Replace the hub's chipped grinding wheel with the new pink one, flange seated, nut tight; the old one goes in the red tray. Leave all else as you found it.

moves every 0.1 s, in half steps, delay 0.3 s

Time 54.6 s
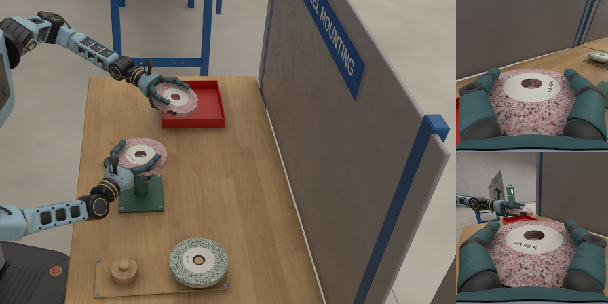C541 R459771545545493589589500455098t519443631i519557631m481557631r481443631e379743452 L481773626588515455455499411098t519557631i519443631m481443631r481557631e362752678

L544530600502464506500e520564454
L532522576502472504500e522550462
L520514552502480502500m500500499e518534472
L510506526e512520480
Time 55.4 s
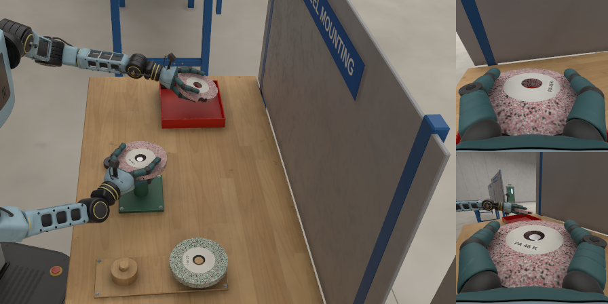C541 R459772545545493589589500455098t519443631i519557631m481557631r481443631e379744452 L496782657597521487487500401098t519557631i519443631m481443631r481557631e366767669

hold
hold
R496498496 L496508498502500508500
R494498492 L498522496502500516500r500501499
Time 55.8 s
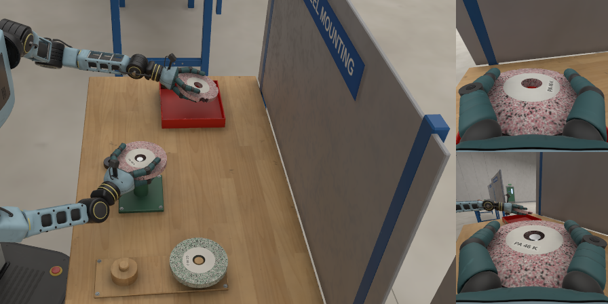C541 R459772545545493589589500455098t519443631i519557631m481557631r481443631e379744452 L496782657597521488488500401098t519557631i519443631m481443631r481557632e366767668

R494502492 L500534496502500520500
R494504494 L500538496502500518500
R496506496 L500540496502500516500m500500501
R496506498r500500499 L498536496502500512500
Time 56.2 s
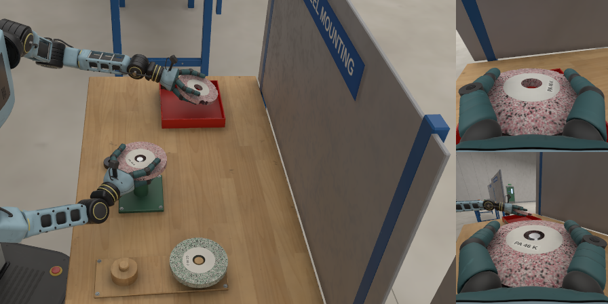C541 R458773544545493589589500455098t519443631i519557631m481557632r481443632e378744452 L496786656595529488488500401098t519557631i519443631m481443631r481557631e367767668

R496506498m500500499 L498526498502500508500
R496506498 L496516498502500506500m500499500
hold
L496498498
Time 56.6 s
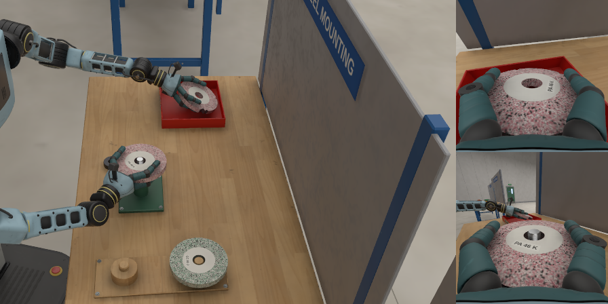C541 R458775544545493589589500455098t519443631i519557631m481557631r481443631e378744452 L497794656592537488488500401098t519557631i519443631m481443632r481557631e369767668

hold
Lm500499499
hold
Lt500505501i500499501
Lt500512498i500492499
